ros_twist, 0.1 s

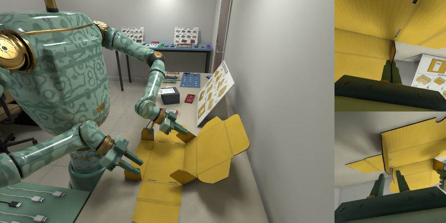R 397 -195 929, 76 10 -64, -12 99 2, 32. L 523 49 929, 79 19 -58, -18 98 7, 2. Base. Camera 611 -590 1416, -22 83 -51, 97 25 -1

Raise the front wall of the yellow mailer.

right_twist: {linear: {x: -0.049, y: -0.004, z: -0.053}, angular: {x: -0.01, y: -0.29, z: -0.04}}
right_gripper: {position: 0.029}
left_twist: {linear: {x: -0.053, y: -0.006, z: -0.013}, angular: {x: 0.05, y: -0.65, z: 0.00}}
left_gripper: {position: 0.000}
cmd_vel: {linear: {x: 0.000, y: 0.000}, angular: {z: 0.00}}
